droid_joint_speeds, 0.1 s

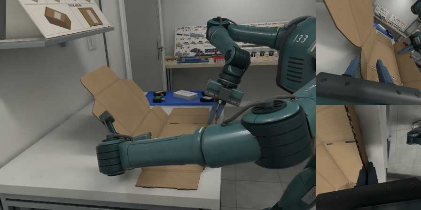R joints 101 19 -101 127 -113 73 20, 354 22 37, 37 22 -90, -92 -2 -38, 3. L joints 79 57 -94 71 -17 68 -83, 531 227 52, 6 -94 -33, -95 -15 26, 44. Torso joints 382. Base. Camera 298 901 387, 24 -92 -31, -97 -23 -8

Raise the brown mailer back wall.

[0.00, 0.00, 0.00, 0.00, 0.00, 0.00, 0.00, 1.00, -0.01, -0.05, 0.01, 0.07, -0.01, -0.12, 0.04, 0.60, 0.000, 0.000, 0.000, 0.00]
